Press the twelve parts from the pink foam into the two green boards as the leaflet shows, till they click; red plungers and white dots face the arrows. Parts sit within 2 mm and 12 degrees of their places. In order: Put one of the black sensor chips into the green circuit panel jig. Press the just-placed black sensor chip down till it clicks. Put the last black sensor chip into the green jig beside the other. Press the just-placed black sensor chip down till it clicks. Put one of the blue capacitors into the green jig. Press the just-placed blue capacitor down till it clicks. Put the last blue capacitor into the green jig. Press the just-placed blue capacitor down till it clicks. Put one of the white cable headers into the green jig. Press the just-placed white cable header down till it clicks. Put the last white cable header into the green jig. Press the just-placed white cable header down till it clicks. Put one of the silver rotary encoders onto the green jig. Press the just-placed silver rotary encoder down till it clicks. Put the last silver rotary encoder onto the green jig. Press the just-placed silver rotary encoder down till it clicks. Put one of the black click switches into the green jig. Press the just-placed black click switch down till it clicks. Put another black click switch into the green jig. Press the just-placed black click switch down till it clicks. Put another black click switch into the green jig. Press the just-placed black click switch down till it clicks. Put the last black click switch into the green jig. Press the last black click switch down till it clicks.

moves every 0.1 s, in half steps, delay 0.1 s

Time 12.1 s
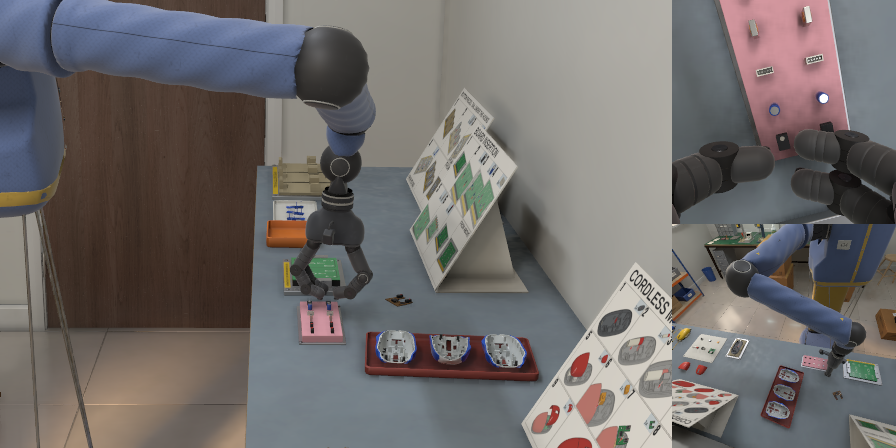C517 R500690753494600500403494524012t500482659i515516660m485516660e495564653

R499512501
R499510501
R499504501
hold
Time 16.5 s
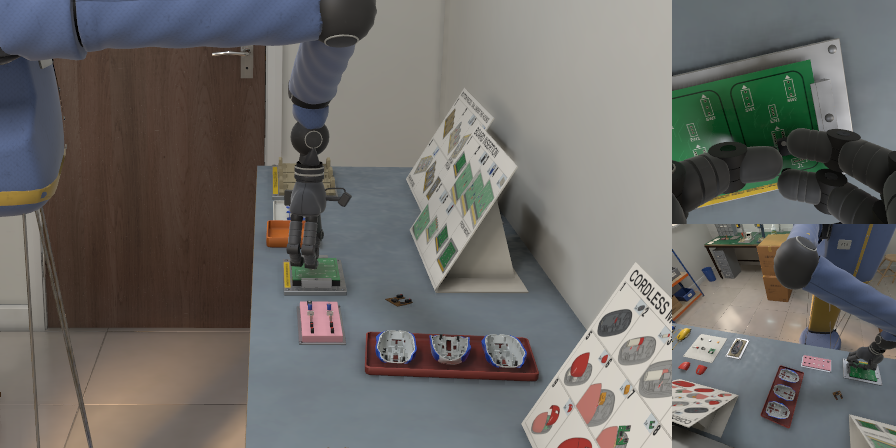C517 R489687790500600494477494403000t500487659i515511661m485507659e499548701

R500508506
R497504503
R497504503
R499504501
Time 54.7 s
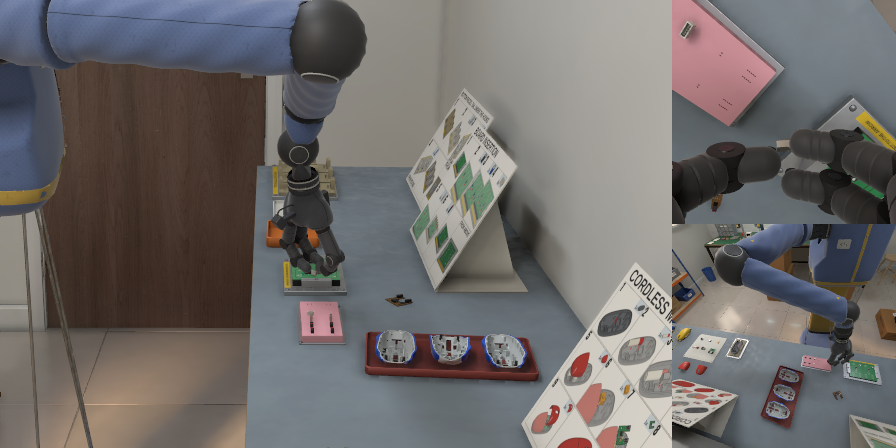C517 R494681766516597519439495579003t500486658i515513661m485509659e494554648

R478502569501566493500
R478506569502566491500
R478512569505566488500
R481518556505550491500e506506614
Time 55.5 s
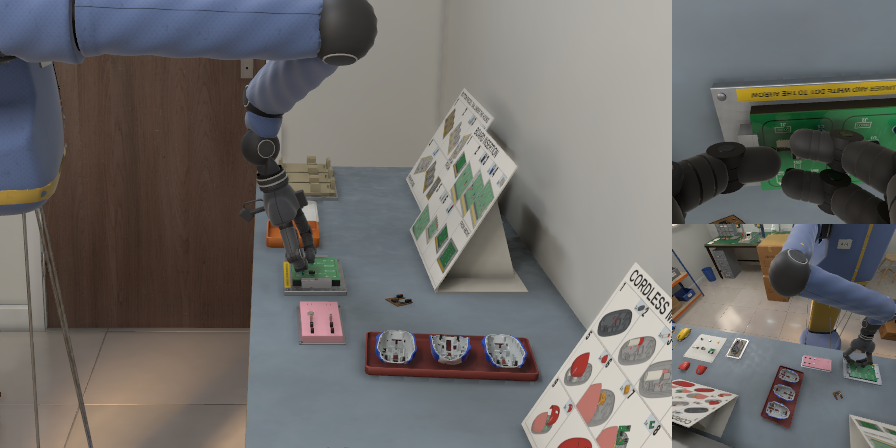C517 R488686787534594505504493600003t500486658i515513661m485509659e499554696

R497502500
hold
hold
hold
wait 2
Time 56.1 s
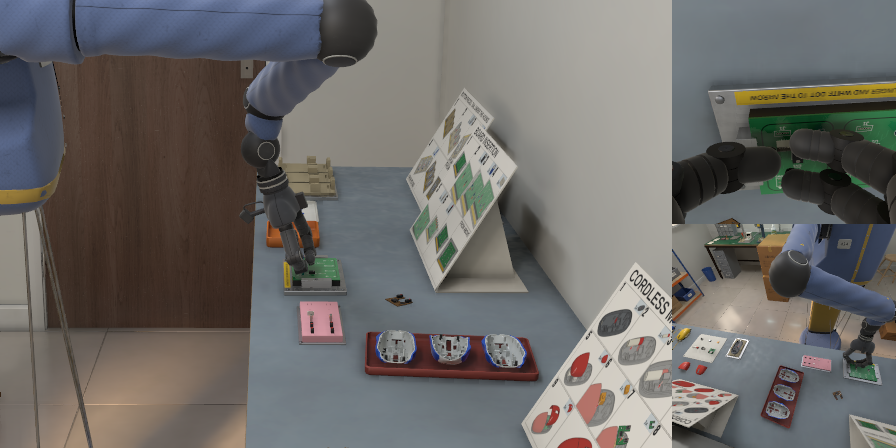C517 R488687787534594506504493600003t500486658i515513661m485509659e499555696

R497500500
R496502499
R497504500
R497504503
R497504503
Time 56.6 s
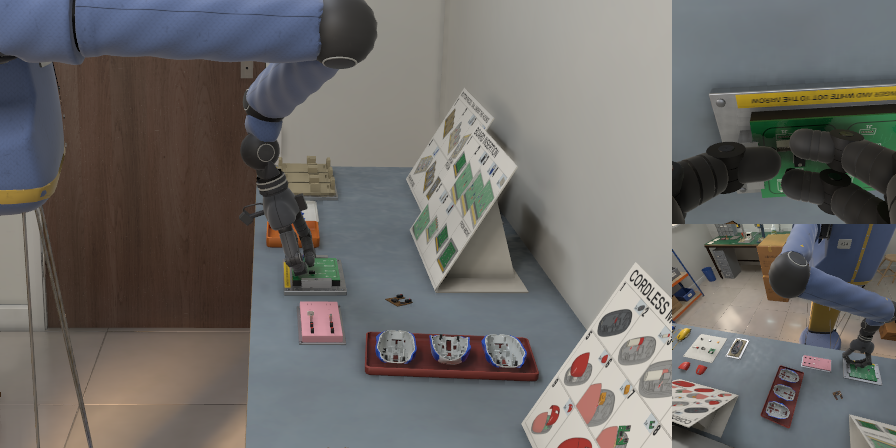C517 R487688786534594505504493600003t500486658i515513661m485509659e499556696

R497504500t500501500i500495497
hold
hold
hold
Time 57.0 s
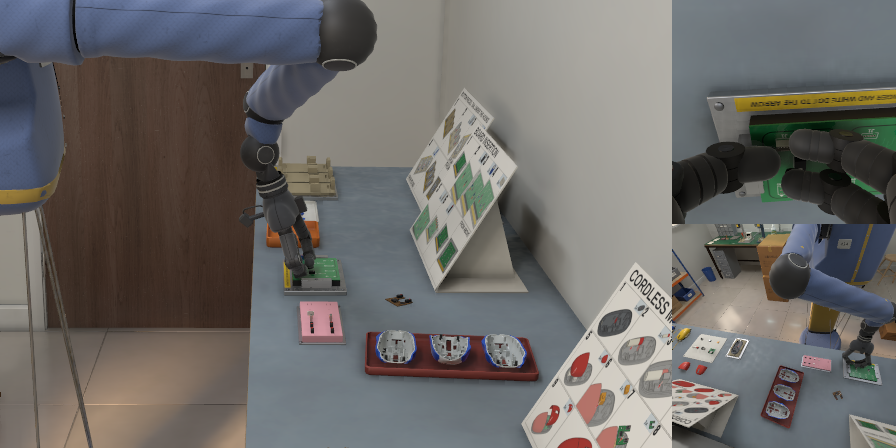C517 R487689786534594506504493600003t500486659i515513660m485509659e499557696

hold
hold
R499498501499498499500i500498499
R499496501499496499500t500499500i500499500
R499494501500498500500t500498500i500502500m500502500
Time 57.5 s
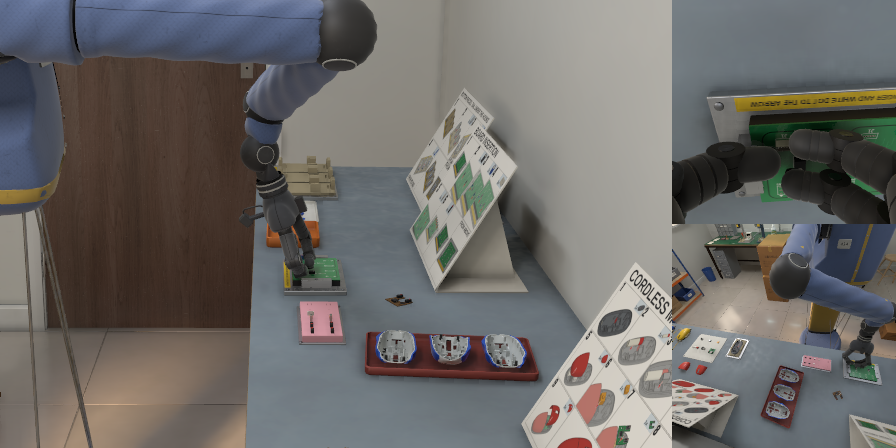C517 R487689786534594505504493600003t500486659i515513660m485509659e499556697

R497492500500502500500t500497500i500503500m500503500
R500490500499500501500t500496500i500504500m500504500
R503488500497492506500m500505501
R510490493491474513500t500499500
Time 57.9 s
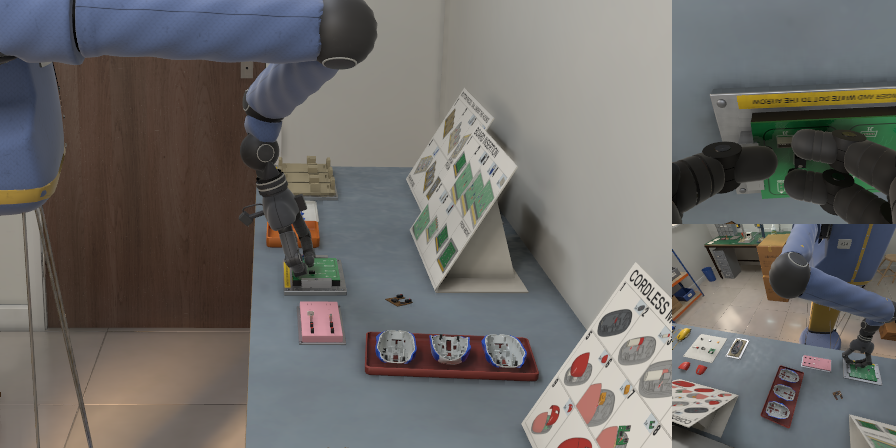C517 R487688786534594505503493600008t500483659i515515660m485512659e499556696

R515496487488460519500m500503501
R512500492491464519500e501492463
R510504495493474513500
R501510501m500501500
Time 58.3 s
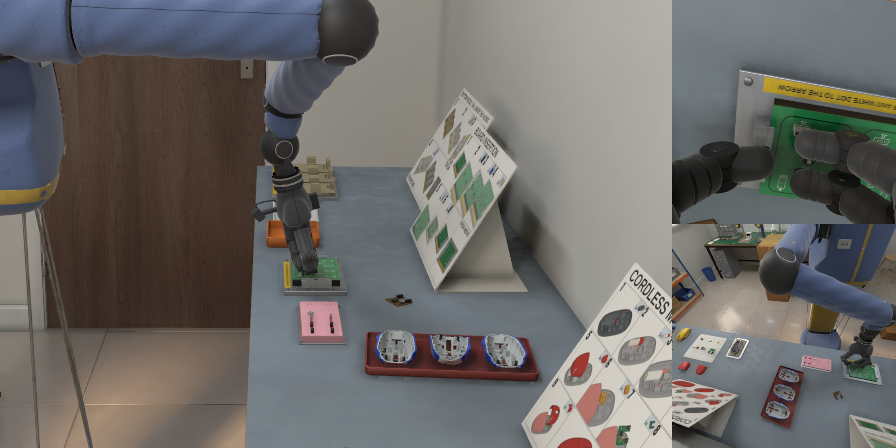C517 R490688784522597505480499598012t500482659i515517661m485516660e500553689

R497516506499496501500
R497520506
R499522504
Ri500504505
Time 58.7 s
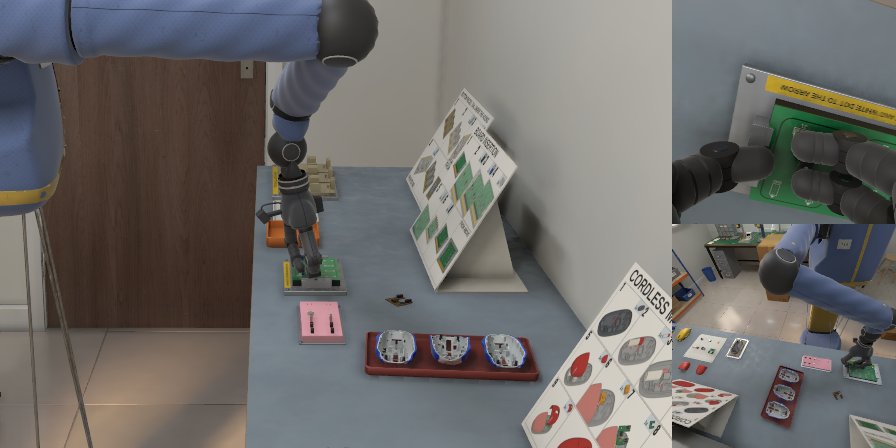C517 R490690785518598505474500597011t500482659i515514656m485516660e500554689

Ri500505507
R499514499i500507508
Ri500507509
R500512497i500509510
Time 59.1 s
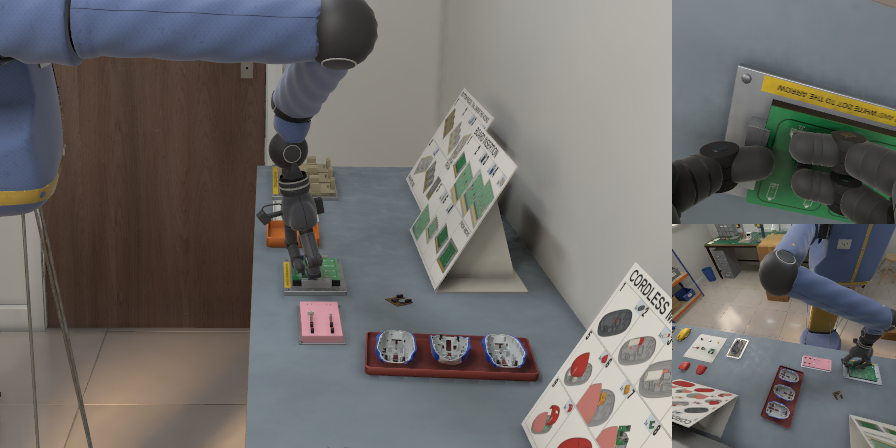C517 R490690785518598505474500597010t500482659i515513655m485516660e500555689

R498500493i500510511
R498488490i500510512
R498478493i500510510
R498470493497496497500e500474500
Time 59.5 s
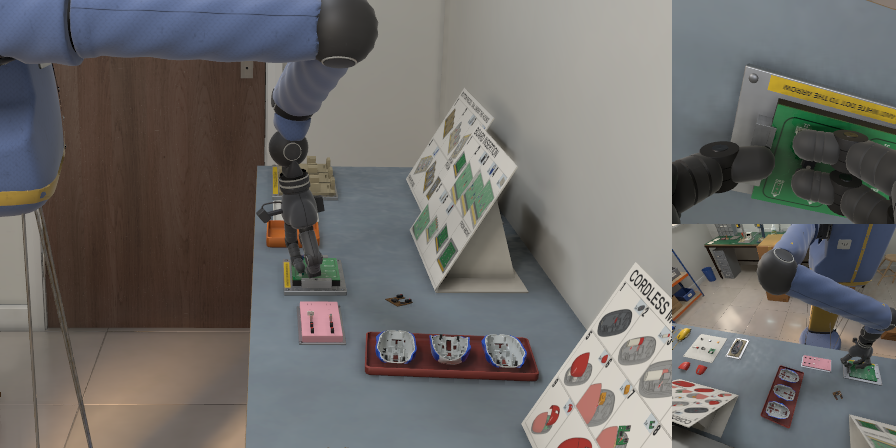C517 R490688784518598505474500597012t500482659i515516661m485516660e500554687

R499468480493482502500i500504502e498464490
R500470462489466503500i500496495
R499478439485448508500i500494493
R502482423481434512500i500495494
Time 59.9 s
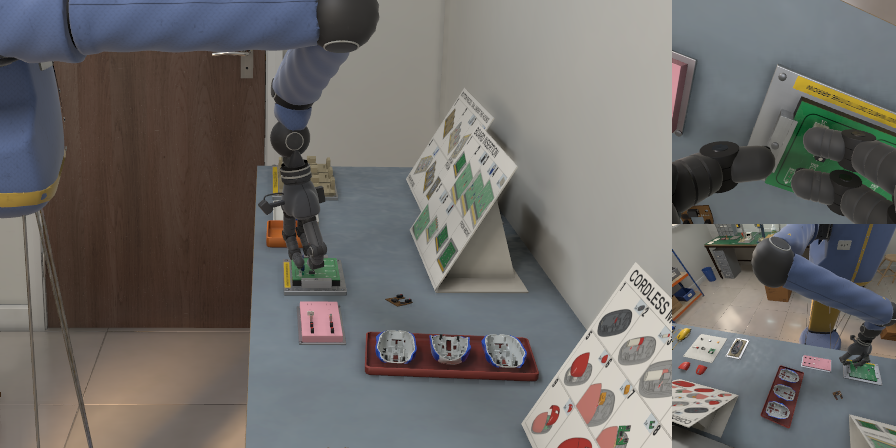C517 R491683779516599503461504592015t500482659i515522666m485517660e499547684

R503494411479426514500i500497497e493466448
R502498407482420516500e491464451
R502500407482418519500
R502502409484420521500
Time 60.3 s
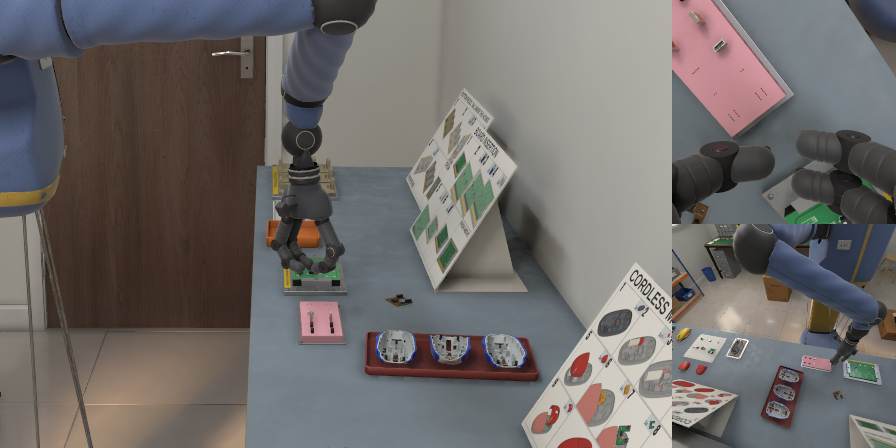C517 R491681760507600496418508556012t500482659i515517660m485517660e498538673

R502512421488430519500
R503524435491442516500
R501532455493460510500e500526479
R500532476496478507500e502548483
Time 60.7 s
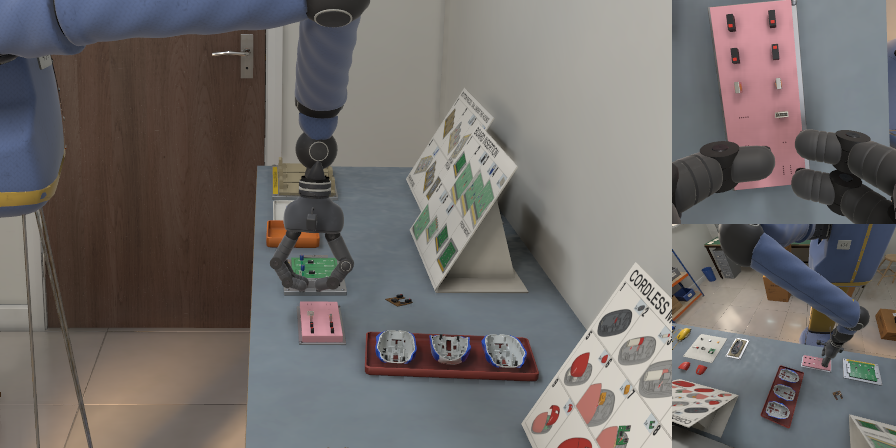C517 R492684742498599488400498506012t500482659i515517660m485517660e496536664

R498526490e502544486
R497518500
R497508503
hold
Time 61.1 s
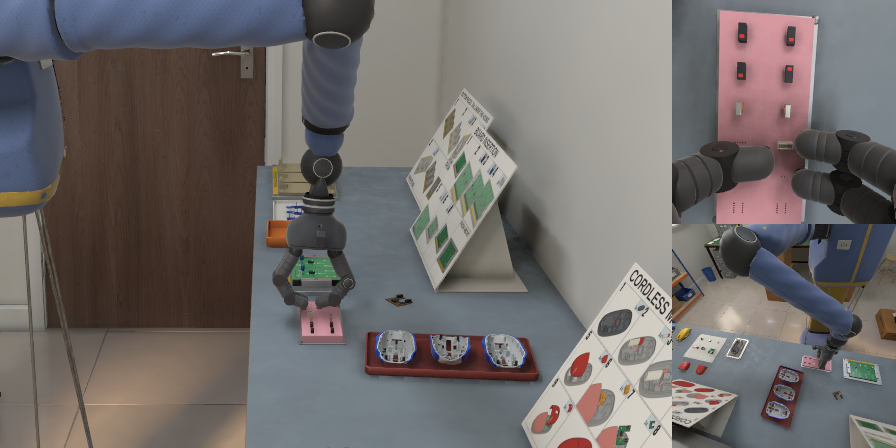C517 R492690738495599486400495496012t500482659i515517660m485517660e496543661

hold
hold
hold
R497502503500498500500
R497506503
